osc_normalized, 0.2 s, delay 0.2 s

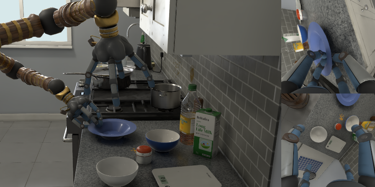R 676 -377 354, 20 11 -97, 94 -31 16, 195, tips 0 -110 179, 109 0 179, 0 109 179, -109 0 179. L 669 84 36, 64 -50 -59, -76 -30 -57, 5, tips 0 11 178, 15 -2 177, 3 -15 178, -11 0 179. Camera 434 -1496 659, 26 92 -28, 96 -27 3

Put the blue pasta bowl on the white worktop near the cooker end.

[0.000, 0.000, 0.000, 0.000, 0.000, 0.000, -1.00, 0.000, 0.000, 0.000, 0.000, 0.000, 0.000, 0.000, 0.000, 0.000, 0.000, 0.000, 0.000, 0.000, 0.000, 0.000, 0.000, 0.000, 0.000, 0.83, 0.000, 0.047, -0.004, 0.041, 0.005, 0.003, -0.002, -0.039, 0.002, -0.042, 0.001, -0.003]
